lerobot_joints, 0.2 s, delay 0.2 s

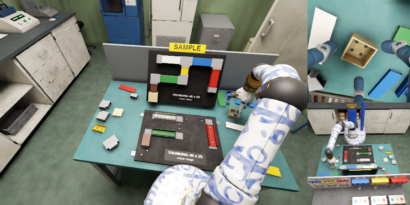R joints 30 45 7 73 -7 62 -6, 566 -248 933, -1 -1 -100, 96 -27 -1, 76, tips 0 -46 146, 40 23 147, -40 23 146. Torso joints 532. Base. Camera 18 160 1553, 65 8 -76, 12 -99 0
{"j1.pos": 30.1, "j2.pos": 45.0, "j3.pos": 7.3, "j4.pos": 73.4, "j5.pos": -6.7, "j6.pos": 62.4, "j7.pos": -6.3, "grip.pos": 53, "thumb_x.pos": 0.0, "thumb_y.pos": -45.5, "thumb_z.pos": 146.2, "index_x.pos": 40.0, "index_y.pos": 23.3, "index_z.pos": 146.9, "middle_x.pos": -39.8, "middle_y.pos": 23.0, "middle_z.pos": 146.2, "t1.pos": 531.8, "forward.pos": 0.0, "left.pos": 0.0, "turn_left.pos": 0.0}

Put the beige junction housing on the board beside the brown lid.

{"j1.pos": 31.1, "j2.pos": 47.3, "j3.pos": 7.4, "j4.pos": 71.8, "j5.pos": -7.0, "j6.pos": 61.4, "j7.pos": -8.5, "grip.pos": 53, "thumb_x.pos": 0.0, "thumb_y.pos": -45.7, "thumb_z.pos": 146.2, "index_x.pos": 40.6, "index_y.pos": 23.6, "index_z.pos": 147.0, "middle_x.pos": -39.8, "middle_y.pos": 23.1, "middle_z.pos": 146.1, "t1.pos": 531.8, "forward.pos": 0.0, "left.pos": 0.0, "turn_left.pos": 0.0}
